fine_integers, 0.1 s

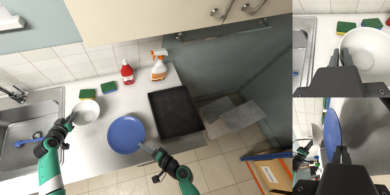R 368 26 990, 53 73 -44, -26 -35 -90, 3. L 516 388 1023, 77 7 -64, 20 -97 12, 11. Base. Head 0 63. Camera 263 0 1724, 45 0 -89, 0 -100 0
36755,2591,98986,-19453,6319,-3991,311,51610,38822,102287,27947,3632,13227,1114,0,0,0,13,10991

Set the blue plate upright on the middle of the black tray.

36836,2678,99249,-19342,6281,-4018,18,51626,38827,102366,27874,3661,13228,24,-1,1,0,38,11000
